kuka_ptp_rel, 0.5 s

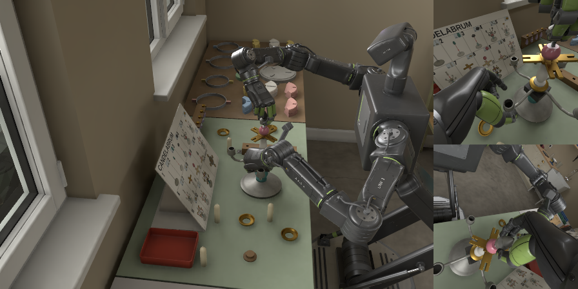R joints 105 5 -82 57 134 -96 -71, 448 58 304, 0 0 -100, -67 74 0, 22, tips 15 28 124, 24 65 125, 6 64 125, -10 43 56, -22 42 51. L joints 64 67 -55 116 94 -57 34, 447 175 192, -17 -49 -85, -94 34 -1, 32, tips 15 -14 124, 15 -78 125, 6 -44 74, -10 -40 66, -21 -39 59. Torso joints 332. Base. Camera 418 1376 1106, 12 -81 -57, -99 -14 -2

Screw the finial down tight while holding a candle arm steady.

R: PTP_REL {A1 -0.89, A2 0.89, A3 -0.02, A4 2.01, A5 -0.54, A6 1.06, A7 0.39}
R: GRIP(6.9)
L: PTP_REL {A1 0.02, A2 -0.02, A3 -0.01, A4 0.03, A5 -0.05, A6 -0.02, A7 0.06}
L: GRIP(31.7)
